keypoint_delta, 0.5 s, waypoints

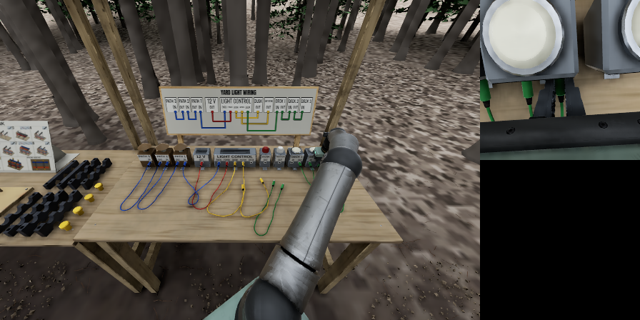R 438 616 732, 0 96 28, 100 0 0, 11. Head -33 39. Camera 665, 0 63 78, 100 0 0

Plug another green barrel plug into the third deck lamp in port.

R501494497486500499516500499 E499500
